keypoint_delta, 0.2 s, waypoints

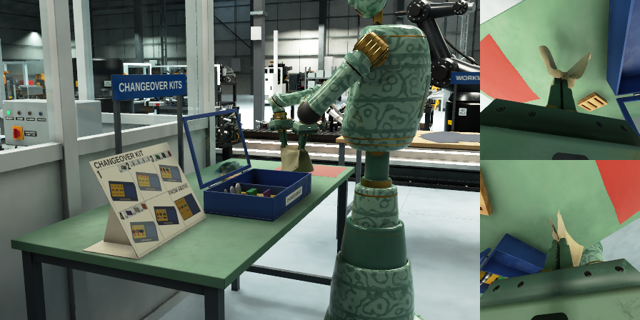R 209 337 2302, 15 97 -20, 83 -1 56, 3. L 275 336 2206, -15 97 20, -83 -1 -56, 2. Base. Camera 504, 0 17 98, 100 1 0

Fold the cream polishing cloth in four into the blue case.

R501495508494501500490501490 L478494494507501507510501501 B500500500
